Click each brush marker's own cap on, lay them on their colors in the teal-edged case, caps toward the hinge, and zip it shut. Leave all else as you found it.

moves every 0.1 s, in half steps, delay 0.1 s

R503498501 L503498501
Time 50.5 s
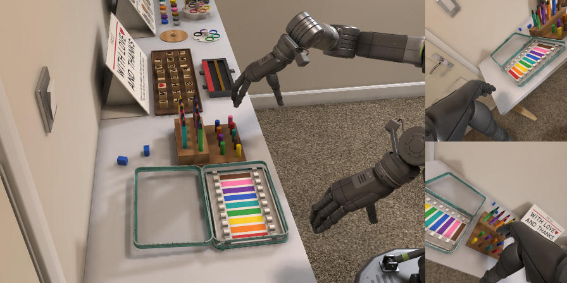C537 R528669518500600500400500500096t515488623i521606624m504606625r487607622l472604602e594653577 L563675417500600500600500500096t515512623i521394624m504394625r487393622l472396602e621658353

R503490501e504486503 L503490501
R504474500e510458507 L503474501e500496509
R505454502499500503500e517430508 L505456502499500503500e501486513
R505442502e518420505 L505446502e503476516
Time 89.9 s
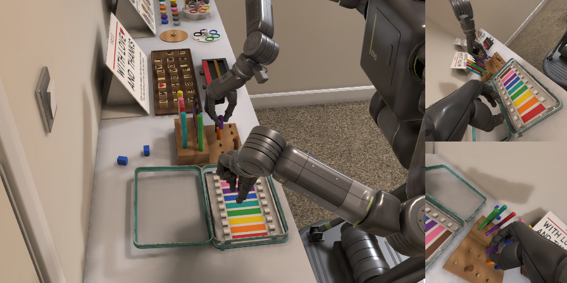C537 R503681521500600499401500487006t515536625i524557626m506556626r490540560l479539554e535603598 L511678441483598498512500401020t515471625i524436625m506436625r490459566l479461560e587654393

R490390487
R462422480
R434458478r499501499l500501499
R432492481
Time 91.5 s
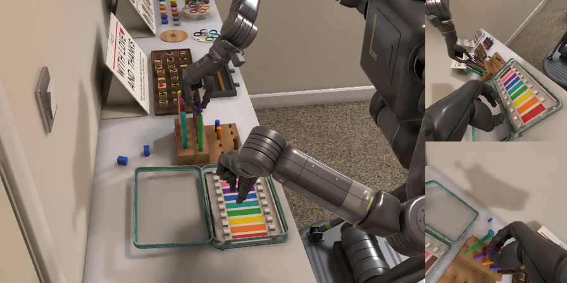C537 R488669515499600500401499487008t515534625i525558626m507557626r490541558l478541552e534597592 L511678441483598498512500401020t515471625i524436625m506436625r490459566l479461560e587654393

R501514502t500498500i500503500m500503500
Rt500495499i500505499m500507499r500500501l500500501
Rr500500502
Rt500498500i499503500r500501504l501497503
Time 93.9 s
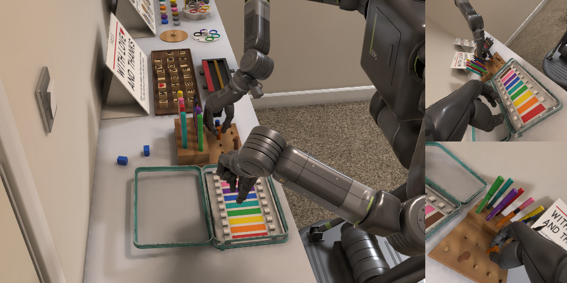C537 R502700531500600500401500487006t515537624i524558626m506558625r490540564l479539558e536614603 L511678441483598498512500401020t515471625i524436625m506436625r490459566l479461560e587654393

R501456502m500495499r500500497
R501434502t501508498i499494498l500501498
R503420501r500500497l500501498
R501404497
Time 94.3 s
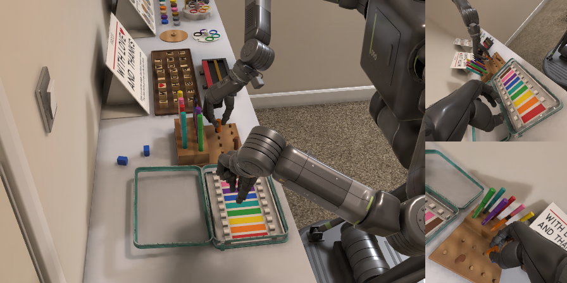C537 R502691531500600500401500487006t515536625i524556626m506558626r490540561l479540555e537610605 L511678441483598498512500401020t515471625i524436625m506436625r490459566l479461560e587654393

R501392493
R497384488r500501499l500501499e517430499
R490390487e516434492
R462422480
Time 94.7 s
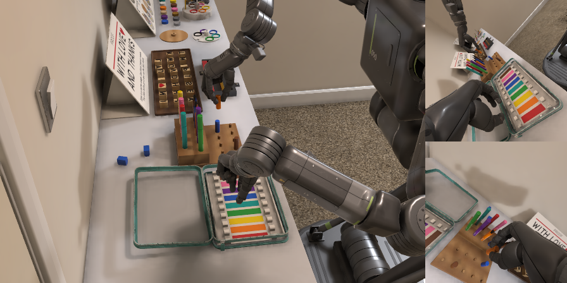C537 R501669529500600500401500487006t515536625i524556626m506558626r490540559l479541553e540597607 L511678441483598498512500401020t515471625i524436625m506436625r490459566l479461560e587654393

R436458477r500501499l500501499
R432490481
R444506489
R471508496
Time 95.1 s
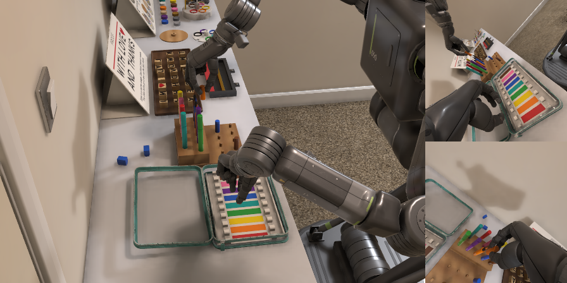C537 R489662525501600500401501487006t515536625i524556626m506558626r490541558l478542552e539593602 L511678441483598498512500401020t515471625i524436625m506436625r490459566l479461560e587654393

hold
hold
hold
hold
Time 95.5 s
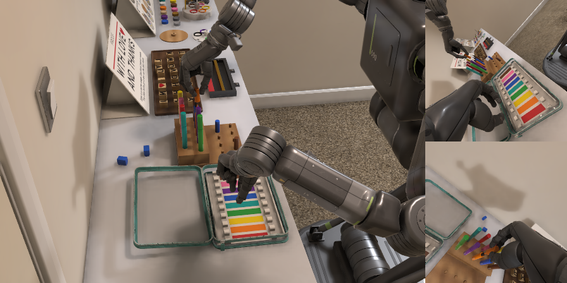C537 R487663524500600500401500487006t515536625i524556626m506558626r490541558l478542552e538594600 L511678441483598498512500401020t515471625i524436625m506436625r490459566l479461560e587654393

R499512503
R499524503t501507498i499497499m500497498r500501500
R502530504t500502500i500499500m500499500
R504528503t500499500i500501500m500501500r500499500
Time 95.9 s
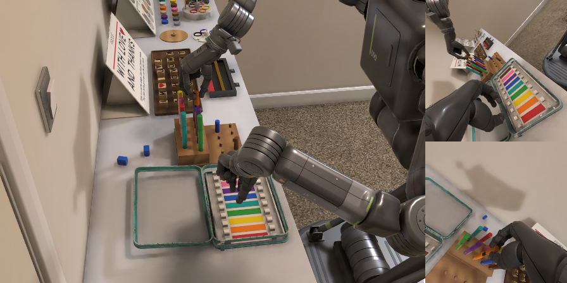C537 R487666524500600500401500487006t515536625i524557626m506558625r490542558l478542552e538595600 L511678441483598498512500401020t515471625i524436625m506436625r490459566l479461560e587654393

R504528503t500499500i500501500m500501500r500499500
R503526501t500498500i500502500m500502500
R501518502t500498500i500502500m500503500
Rt500495500i500506500m500506500r500500501l500499501
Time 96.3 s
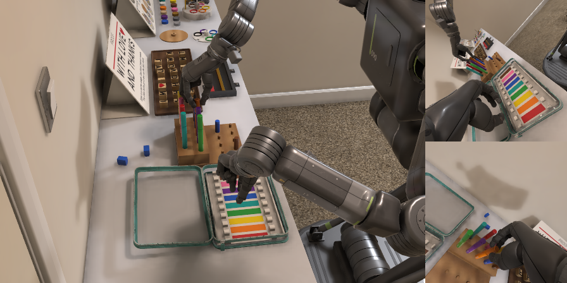C537 R487672524500600500401500487010t514534625i524559626m506560626r490541558l478542552e536598599 L511678441483598498512500401020t515471625i524436625m506436625r490459566l479461560e587654393

Rm500504500r500500502l500498504
Rr499501504l500500503
Rt501499499r499500504l500500503
Ri500500499r500500504l500500503
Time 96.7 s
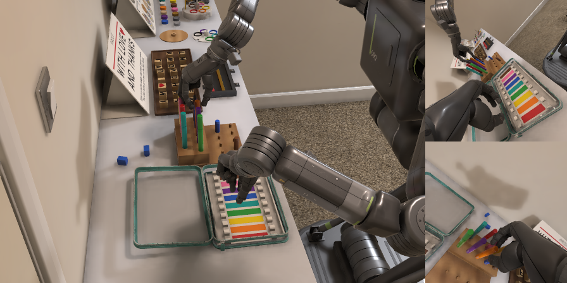C537 R487673524500600500401500487020t514530625i524564626m506564626r490541561l478541555e536599599 L511678441483598498512500401020t515471625i524436625m506436625r490459566l479461560e587654393

R504480503r500500502l500500502
R504452505m500499500r500500502
R525446521l501500501
R561472549e533474555
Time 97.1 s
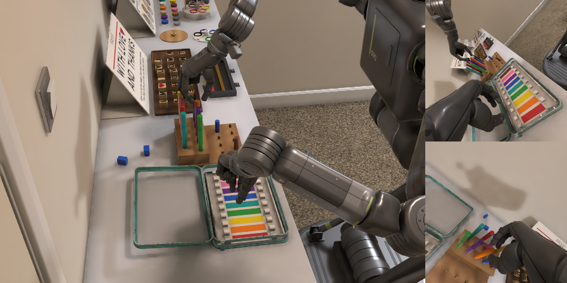C537 R487667525500600500401500487020t515530624i524564625m506564626r490541564l478541558e537597600 L511678441483598498512500401020t515471625i524436625m506436625r490459566l479461560e587654393

R575520566r500499501
R561566564l500499501
R536600549502500499500r500499501
R515608533
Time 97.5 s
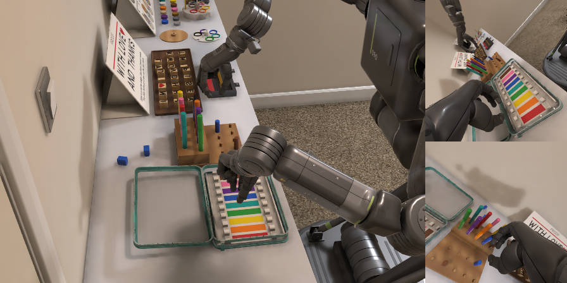C537 R500674536500600500401499487019t515530624i524564625m506563626r490540565l478540559e543597611 L511678441483598498512500401020t515471625i524436625m506436625r490459566l479461560e587654393

R504598518
R502586508
R504570503t500504500i500496500m500494499
R504556503e490532489
